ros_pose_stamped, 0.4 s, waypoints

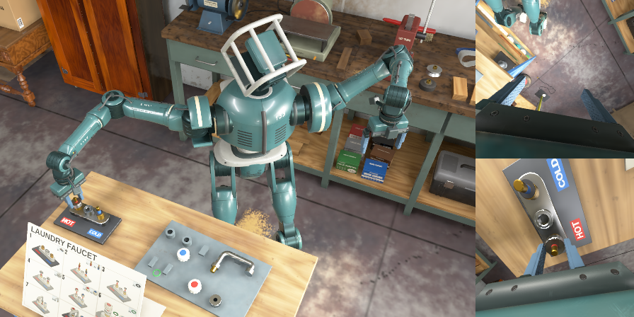R 148 -693 79, -1 0 -100, 70 -72 -1, 37. L 310 354 324, 0 0 -100, 0 100 0, 110. Base. Camera 1277 -284 1384, -68 12 -72, 17 98 -1
right_pose: {position: {x: 0.1478, y: -0.6933, z: 0.0793}, orientation: {x: -0.927, y: -0.375, z: 0.003, w: 0.004}}
right_gripper: {position: 0.0369}
left_pose: {position: {x: 0.3100, y: 0.3541, z: 0.3245}, orientation: {x: -0.001, y: 1.000, z: 0.000, w: 0.000}}
left_gripper: {position: 0.1100}
base: {forward: 0.0000, left: 0.0000, turn_left: 0.000}

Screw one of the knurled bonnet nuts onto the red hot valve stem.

right_pose: {position: {x: 0.1484, y: -0.6933, z: 0.0788}, orientation: {x: -0.999, y: 0.049, z: 0.005, w: -0.001}}
right_gripper: {position: 0.0004}
left_pose: {position: {x: 0.3101, y: 0.3539, z: 0.3246}, orientation: {x: 0.000, y: 1.000, z: 0.000, w: 0.000}}
base: {forward: 0.0003, left: 0.0005, turn_left: 0.000}
